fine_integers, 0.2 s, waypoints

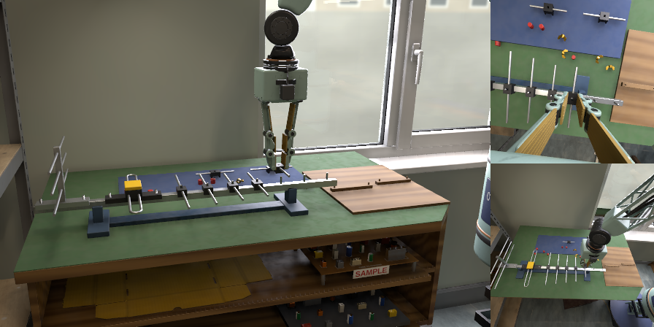R 662 -219 934, 0 0 -100, -100 -2 0, 23. Base. Camera 1046 933 1293, -23 -93 -29, -97 24 0
66182,-21860,93375,22470,-21947,-59,2269,0,0,0

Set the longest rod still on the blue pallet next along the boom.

65671,-21061,92275,22478,-21962,71,0,1,2,0
